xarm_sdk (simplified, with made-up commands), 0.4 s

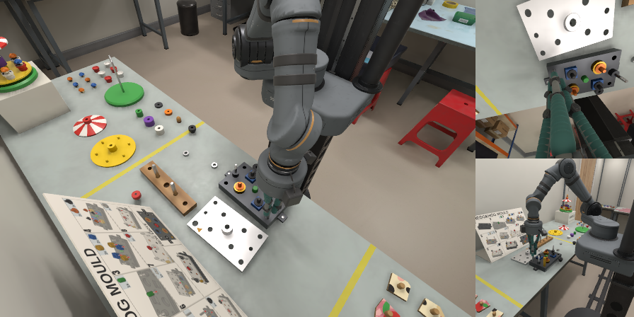R 407 172 85, 0 0 -100, 49 -87 0, 10. Base. Camera 694 293 657, -48 -41 -78, -67 74 3
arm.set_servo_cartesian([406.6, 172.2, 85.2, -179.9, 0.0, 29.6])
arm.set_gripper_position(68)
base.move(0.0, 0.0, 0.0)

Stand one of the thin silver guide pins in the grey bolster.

arm.set_servo_cartesian([407.1, 172.1, 73.2, -179.9, 0.0, 29.6])
arm.set_gripper_position(0)
